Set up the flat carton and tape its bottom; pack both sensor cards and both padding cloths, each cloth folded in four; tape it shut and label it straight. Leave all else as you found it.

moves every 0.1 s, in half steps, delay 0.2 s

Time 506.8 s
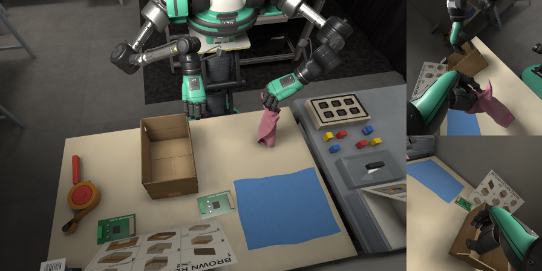C559 R497666376500600500516500401033t515522624i521571625m504571625r488571622l473574609e424656431 L560658379500600501599499517000t517452621i529444625m504445625r487449622l472447609e626637445

L478498494 B498511500
L480498496 B499510500
L480498496 B499510500
L481500494 B499509500
L485500495 B499508500
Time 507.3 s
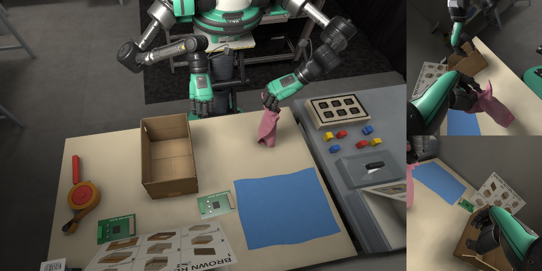C559 R503666378499600500516500401033t515522624i521571625m504571625r488571622l473574609e430656433 L560658379500600501599500517000t517452621i529444625m504445625r487449622l472447609e628637444

L485498495 B499508500
L485500495 B499508500
L489500498 B499506500
L490498499 B500505500
L489498498 B500505500
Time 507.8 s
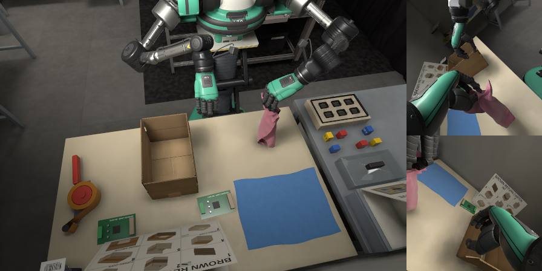C559 R507666379500600500516500401033t515522624i521571625m504571625r488571622l473574609e434656434 L560658379500600501599499517000t517452621i529444625m504445625r487449622l472447609e630637443

L490500496 B500505500
L494500498 B499504500
L496498499
B500502500
L496500499
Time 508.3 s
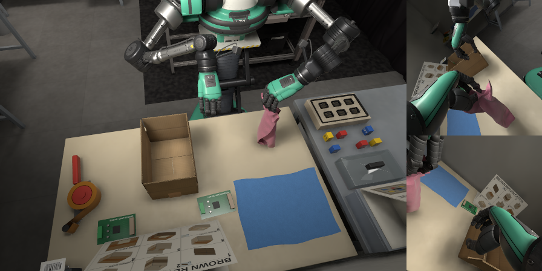C559 R510666379500600500516500401033t515522624i521571625m504571625r488571622l473574609e436656435 L560658378500600501599500517000t517452621i529444625m504445625r487449622l472447609e630637443

hold
hold
hold
hold
L502488504499498502500
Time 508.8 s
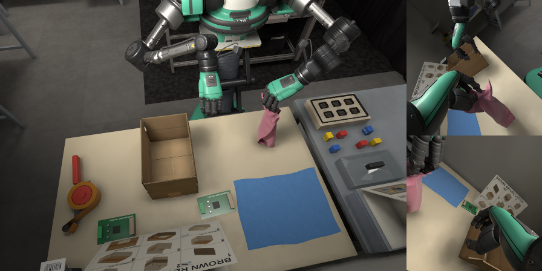C559 R510666379500600500516500401033t515522624i521571625m504571625r488571622l473574609e437656435 L560658378500600501599500517000t517452621i529444625m504445625r487449622l472447609e631637443

L505476507498496506500
L506464511495492509500
L507456514495490512500
L507452517495490512500
L507452517495490512500
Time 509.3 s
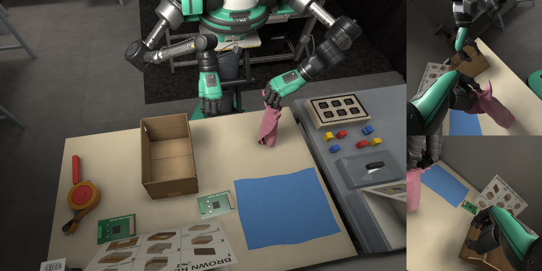C559 R510666379500600500516500401033t515522624i521571625m504571625r488571622l473574609e437656435 L560654379497600499598503520000t517452621i529444625m504445625r487449622l472447609e633636444

L505452515495490512500
L507452514495490512500
L508452515495490512500
L508452515495490512500
L508452515497490513500
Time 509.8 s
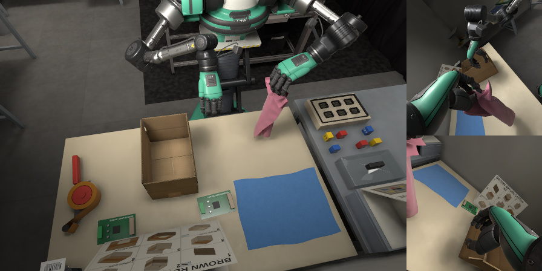C559 R510666379500600500516500401033t515522624i521571625m504571625r488571622l473574609e437656435 L562642383487599493595514528000t517452621i529444625m504445625r487449622l472447609e638635448

L507454517497490513500e520488517
L508454515495490512500
L508452515495490512500
L505452515495490512500
L505452515495490512500
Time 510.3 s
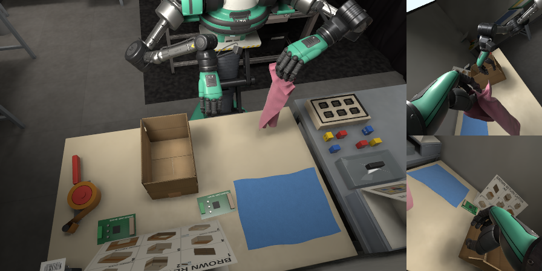C559 R510666379500600500516500401033t515522624i521571625m504571625r488571622l473574609e437657435 L564630387477597488590526536000t517452621i529444625m504445625r487449622l472447609e643633453

L505452515495490512500
L508452515495490512500
L508452515495490512500
L508454515495490512500
L507454517495490512500
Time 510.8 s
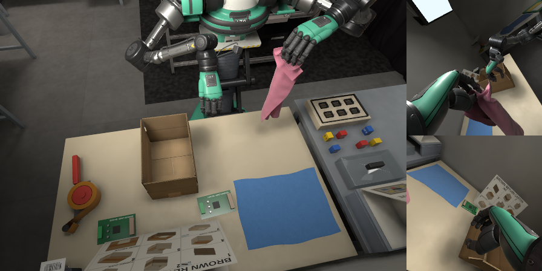C559 R510666379500600500516500401033t515522624i521571625m504571625r488571622l473574609e437657435 L565617391469593481583537542000t517452621i529444625m504445625r487449622l472447609e647631457

L505454515495490512500
L507456514496490510500e511486515
L505462512498492509500e509486514
L503472508496494507500
L503482505498496506500
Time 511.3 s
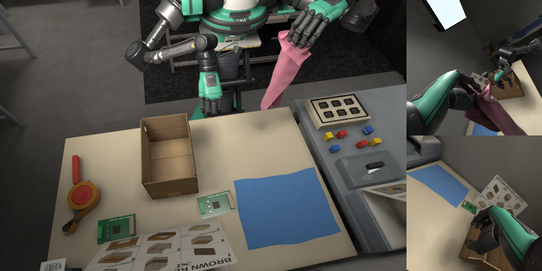C559 R510666379500600500516500401033t515522624i521571625m504571625r488571622l473574609e437657435 L566605394461589474575546548000t517452621i529444625m504445625r487449622l472447609e650629460

L502490504
hold
hold
hold
hold
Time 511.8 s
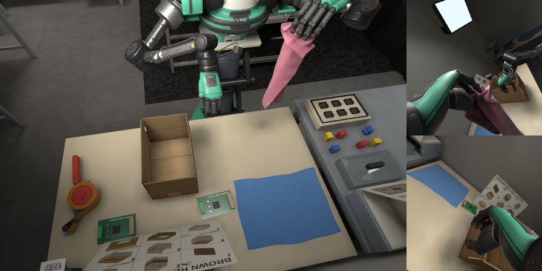C559 R510666379500600500516500401033t515522624i521571625m504571625r488571622l473574609e437656435 L567601396459587472571550549000t517452621i529444625m504445625r487449622l472447609e651628462

hold
hold
hold
hold
R504500501501500493500 L500494497
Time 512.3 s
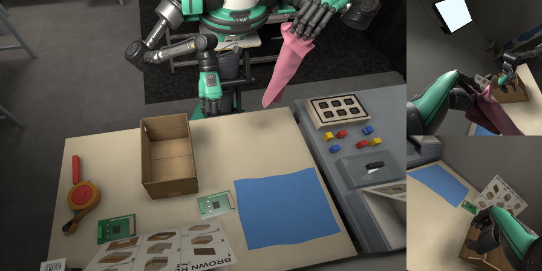C559 R510666379500600500516500401033t515522624i521571625m504571625r488571622l473574609e437656435 L567601396459587472571550549000t517452621i529444625m504445625r487449622l472447609e651628462

R507500501500502484500 L501490496499500502500
R511504502501502477500 L501486496
R514504502500502473500r500501500 L502482494497500503500
R516504503501504469500 L501480493
R516504503499504467500 L501480493497500503500
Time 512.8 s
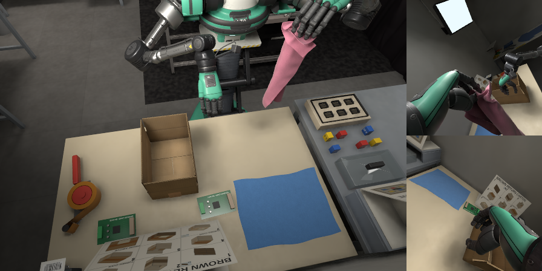C559 R512666379509600501516499401033t515522624i521571625m504571625r488571622l473574609e435658437 L567599395458586472571551549000t517452621i529444625m504445625r487449622l472447609e650627461

R516506503499502467500 L501482493
R516506503501502469500 L504480493497498503500
R516506503501504469500 L504480493
R517506504501504469500t500499500i500501500m500501500l500501500 L501480493497500503500
R517506504501502469500 L501482493497500503500
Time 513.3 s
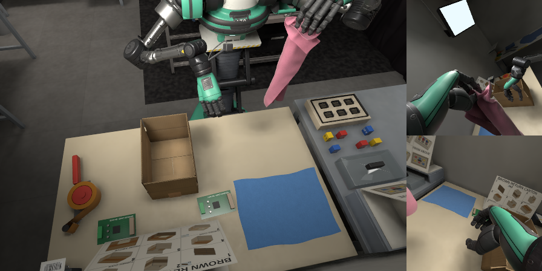C559 R517667380536593500512495401033t515522624i521571625m504571625r488572622l473574609e432663445 L567594393456585470570553548000t517452621i529444625m504445625r487449622l472447609e649626459

R519506503501502469500 L501482493497500503500
R519508503499504467500 L502480491
R519508503499504467500 L502480491497500503500
R519508503501502469500 L502480494
R519508503501502469500r500501500 L502480494497500503500
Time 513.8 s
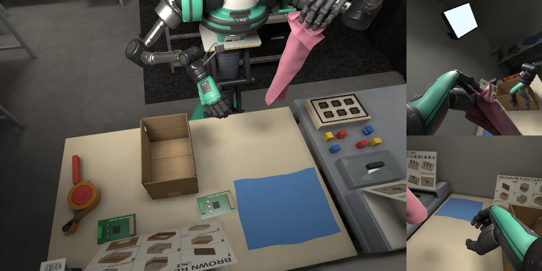C559 R523668381561579499507493401035t515522624i521572625m504572625r488572622l473574609e431669454 L568589391454583468568556547000t517452621i529444625m504445625r487449622l472447609e647624457

R519508503501504469500 L501480493497500503500
R519510503501504469500 L502482491
R519508503502502467500 L502482491497500503500
R519508503500502466500t500499500i500501500m500501500l500501500 L501482493
R519508503499504467500 L501480493497498503500
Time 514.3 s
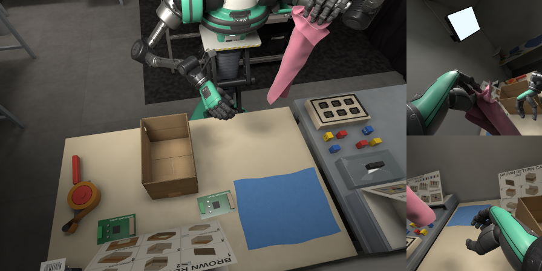C559 R528670381581559497502492400035t515522624i521572625m504572625r488573622l473574609e433676464 L568584389452581467567558546000t517452621i529444625m504445625r487449622l472447609e646622455

R519510503501504469500 L501480493497498503500
R520510504501504469500 L502480494
R520508504501504469500 L502480494497500503500
R520510504501502469500 L501482493
R520508504501502469500r500501500l500501500 L502482491497500503500
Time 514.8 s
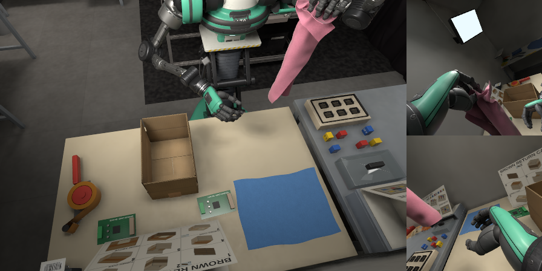C559 R534671382594533495497492400037t515521624i521573625m504573625r488573622l473575609e439683472 L569579387451580465565561546000t517452621i529444625m504445625r487449622l472447609e644621453

R521508503501502469500 L502482491
R523508504501502469500 L502480491497500503500
R523510504501504469500 L501480493497500503500
R521508503499504467500 L501480493
R521508503499504467500e465464443 L502480494497500503500e497486497
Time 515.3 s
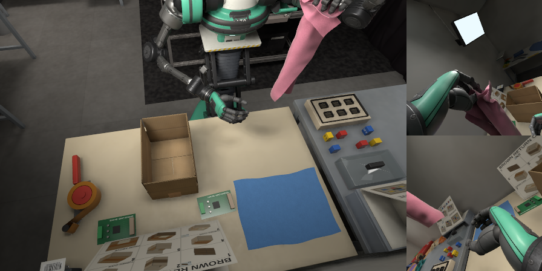C559 R540672383600506493493494400037t515521624i521573625m504573625r488574622l473576609e442686475 L569574384449578464564563544000t517452621i529444625m504445625r487449622l472447609e642619451

R517510499501504469500t500499500i500501500m500501500e479470445 L502482491
R520510501502502467500e503490460 L502482491497500503500
R521508503501502469500e516504472 L502480494
R522508506501502472500e526514483 L502482494499500504500
R519504506500502476500e528516490 L501484496
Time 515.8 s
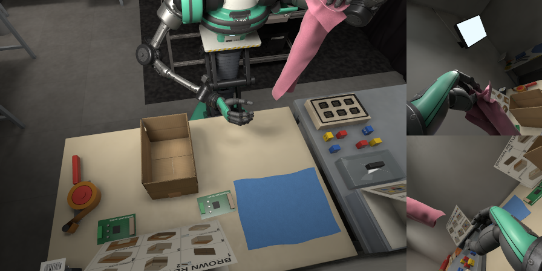C559 R545673383597477489488496401038t515520624i521574625m504574626r488574622l473576609e438680464 L569570382447576462563565543000t517452621i529444625m504445625r487449622l472447609e640616450

R515502505500502482500e524512494 L501488496499498502500
R510502501501502487500 L500492497
R504502501501500493500 L498496499499500502500
L500498500
R500500500
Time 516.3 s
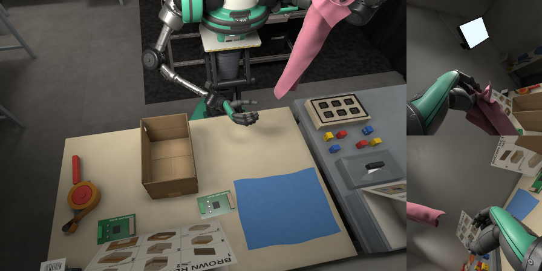C559 R549674384590459487486499401039t515520624i521574625m504574626r488574622l473576609e444683461 L570566381446575461561567543000t517452621i529444625m504445625r487449622l472447609e639614449

hold
hold
hold
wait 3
R503494500498506496500
R504488498495514493500m500499500r500499500l500499500
